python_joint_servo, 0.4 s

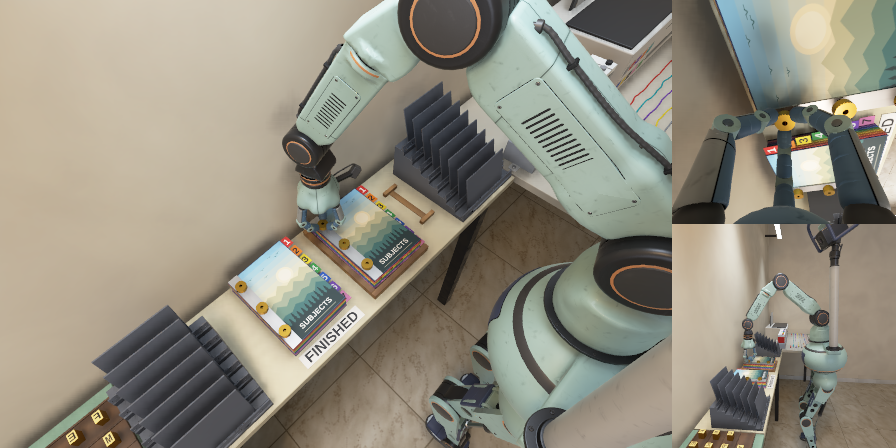R joints -16 42 102 -2 32 -120, 484 139 73, 0 0 -100, -74 67 0, 18, tips 0 -16 146, 15 8 146, -15 9 146. Torso joints 316. Base. Camera 59 434 803, 45 -35 -82, -68 -73 -6
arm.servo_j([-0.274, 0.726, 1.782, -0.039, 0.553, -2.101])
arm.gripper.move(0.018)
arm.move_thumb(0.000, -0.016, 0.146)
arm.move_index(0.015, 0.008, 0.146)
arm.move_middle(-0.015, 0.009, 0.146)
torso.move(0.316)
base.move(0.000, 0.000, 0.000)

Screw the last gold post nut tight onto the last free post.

arm.servo_j([-0.275, 0.725, 1.783, -0.038, 0.548, -1.185])
arm.gripper.move(0.003)
arm.move_thumb(0.000, -0.007, 0.142)
arm.move_index(0.001, 0.003, 0.139)
arm.move_middle(-0.004, 0.001, 0.140)
